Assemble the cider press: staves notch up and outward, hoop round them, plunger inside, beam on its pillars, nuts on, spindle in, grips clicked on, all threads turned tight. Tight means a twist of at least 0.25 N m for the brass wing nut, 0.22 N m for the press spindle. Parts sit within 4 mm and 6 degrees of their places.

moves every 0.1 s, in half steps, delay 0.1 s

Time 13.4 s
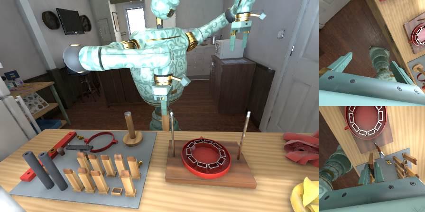C528 R504577379499600499471499404013e432516378 L603532457500600500419500441110e619488527

R622528533499512498500
R626526515499514498500
R624522491499514498500
R617518474501514497500
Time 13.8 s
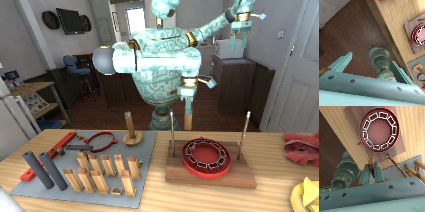C528 R530582382499600500462499408013e458519376 L603532457500600500419500441110e619488527

R593526471501512497500
R565538477499508498500
R532540488
R512532496499502498500
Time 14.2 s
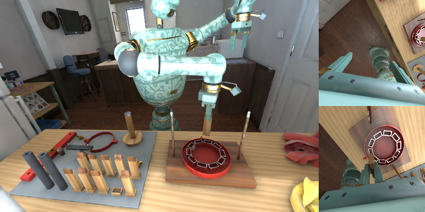C528 R544589377500600500456500410013e472524379 L603532457500600500419500441110e619488527

R502518499
hold
hold
hold
R502510504
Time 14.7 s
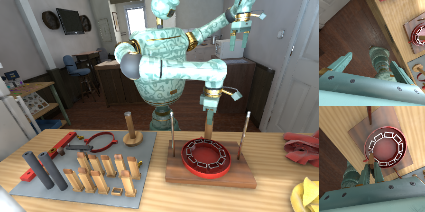C528 R544591376500600500456500410013e472525379 L603532457500600500419500441110e619488527

R505520504499500498500
R504528503
R501532502501500497500
R501536502
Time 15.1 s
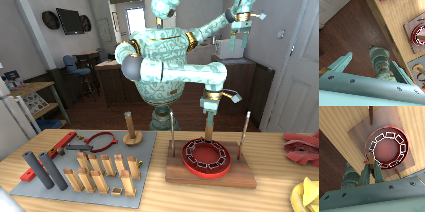C528 R545596377501600500456500410013e473529379 L603532457500600500419500441110e619488527

R500536500
R500530500
R500522500
hold
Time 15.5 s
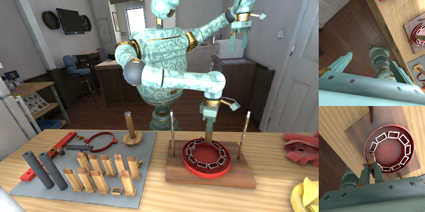C528 R545603377501600500456501410013e473532380 L603532457500600500419500441110e619488527

hold
R500502500
hold
R500502500500500500517
hold
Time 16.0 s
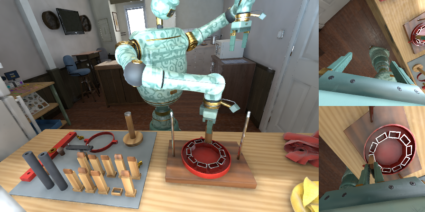C528 R545604377501600500456501410018e474533380 L603532457500600500419500441110e619488527

hold
hold
R498494501
R498480501
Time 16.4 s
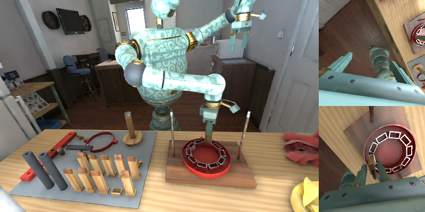C528 R545604377501600500456501410030e474533380 L603532457500600500419500441110e619488527

R500458500
R499426498
R492400493500502500510
R474406473500510500500
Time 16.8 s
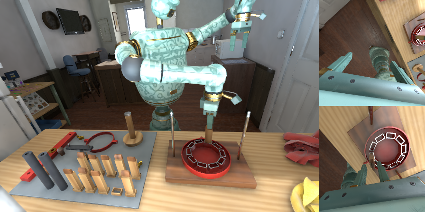C528 R545590376502600500455501411030e472524378 L603532457500600500419500441110e619488527

R455432449500520500500
R433468425501526502500
R420500413501530502500
R410518412501534502500
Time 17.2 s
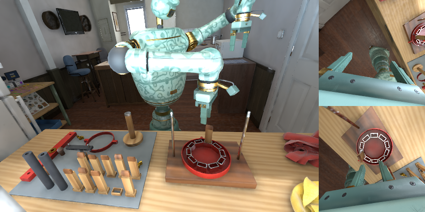C528 R532582362501600500440501420040e460519376 L603532457500600500419500441110e619488527

R406526416498536501500
R403530425498536501500
R398534432500536500500
R395532438501536502500
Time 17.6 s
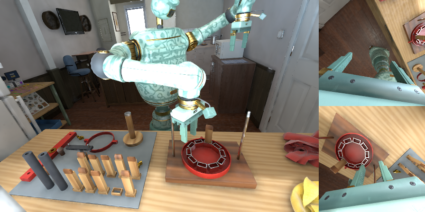C528 R514587347501600500423501436040e449522376 L603532457500600500419500441110e619488527

R389532444499536503500
R384528453498536501500
R380524462500538500500
R379518469500538500500
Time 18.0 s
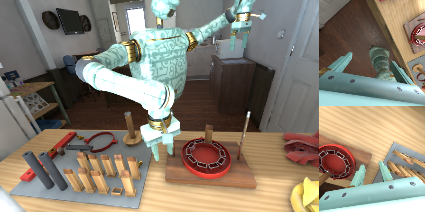C528 R490594335501600500409501459040e434525378 L603532457500600500419500441110e619488527

R377516477499536503500
R374512485499536503500
R375510494501536502500
R375508503500534500500
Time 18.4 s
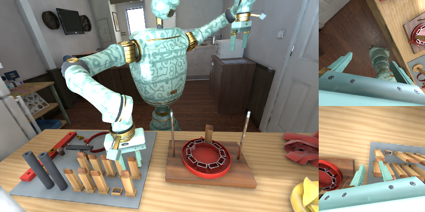C528 R463597331500600500401500485040e418526383 L603532457500600500419500441110e619488527

R378506508500534500500
R393506512500528500500
R412504513501524502500
R440504511501516502500
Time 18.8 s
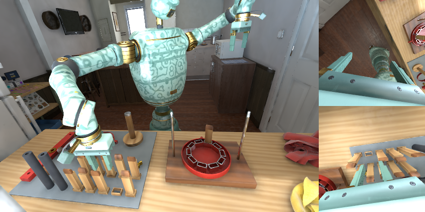C528 R437599333500600500401500510040e401526394 L603532457500600500419500441110e619488527

R464504505501510502500
R483502502
hold
hold
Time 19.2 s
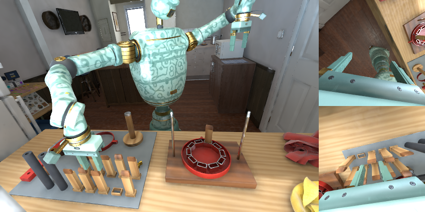C528 R432599334500600500401500514040e399525395 L603532457500600500419500441110e619488527

hold
R501514502497500499500
R501530502496500497500
R499544503
R499550503
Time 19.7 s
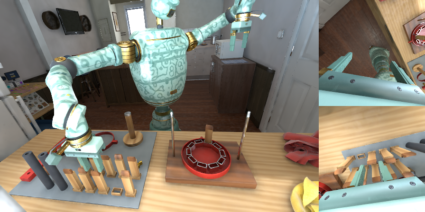C528 R432604334501600499401501514040e399527395 L603532457500600500419500441110e619488527

R498542501
R500528500500500500460
R500514500
hold
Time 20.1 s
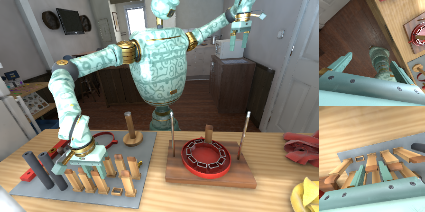C528 R432612334501600499401501514029e401528394 L603532457500600500419500441110e619488527

hold
R501500502500500500500
R501484502
R503460501
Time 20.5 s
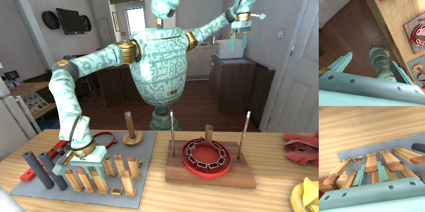C528 R432611334501600499401501514029e400528394 L603532457500600500419500441110e619488527

R514424504500504500500
R532400508500512500500
R554394512500522500500
R575402517501528502500
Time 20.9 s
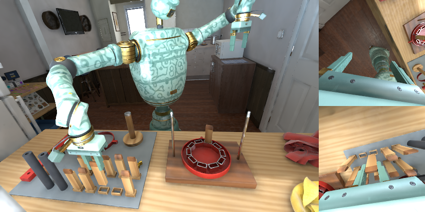C528 R437595335501600498402501520029e398524396 L603532457500600500419500441110e619488527

R592412519501534502500e529480473
R604426522501538502500
R614452523500542500500
R622480526502544499500
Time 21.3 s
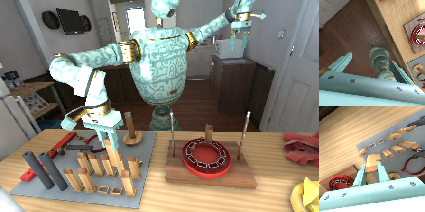C528 R457578339500600498410500545029e406521390 L603532457500600500419500441110e619488527

R625498526502546499500
R628504527500546500500
R626508528500546500500
R626510528500548500500
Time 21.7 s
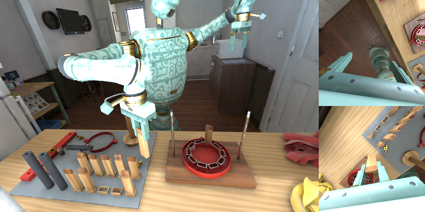C528 R484577344499600499430500572029e423523381 L603532457500600500419500441110e619488527

R624512525500548500500
R627510525499546498500
R625510526499546498500
R625510526499548498500
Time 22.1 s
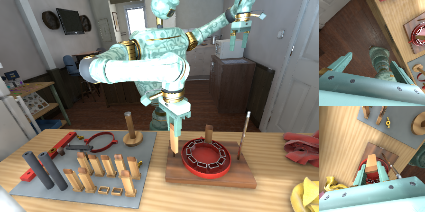C528 R511580350499600500459500591029e446526376 L603532457500600500419500441110e619488527

R625512526499548498500
R625512526499546498500
R621510524499544498500
R611512522500542500500
